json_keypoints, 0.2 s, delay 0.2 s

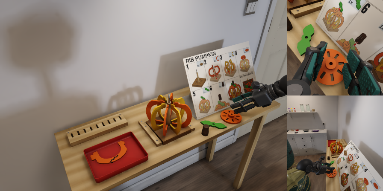R 649 -350 81, 64 37 -67, 50 -87 -1, 43. Camera 194 457 730, 69 -44 -58, -56 -83 -3
{"arm": {"points": [571.5, -394.9, 161.3, 633.3, -323.0, 81.2, 664.4, -377.7, 80.9]}}

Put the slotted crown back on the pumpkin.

{"arm": {"points": [582.6, -388.1, 135.7, 643.7, -316.1, 55.2, 674.9, -370.8, 54.5]}}
